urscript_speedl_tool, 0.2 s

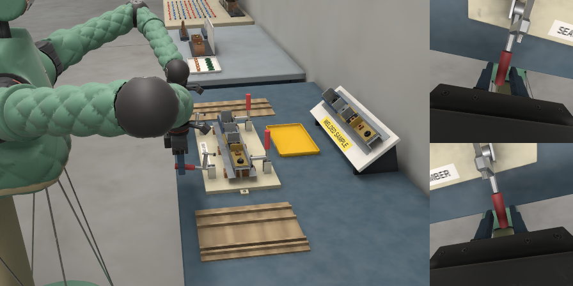R -130 690 1279, 0 100 0, 11 0 -99, 33. L -166 690 1612, -7 100 -1, 11 -1 -99, 33. Base. Camera 748, -2 43 90, 100 4 0

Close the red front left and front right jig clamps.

speedl(in_tool([-0.001, 0.002, -0.002, 0.04, -0.01, 0.00]), a=5) # right
rq_move(255) # right
speedl(in_tool([0.002, -0.003, 0.002, 0.00, 0.00, 0.00]), a=5) # left
rq_move(255) # left
set_base([0.000, 0.000, 0.00])
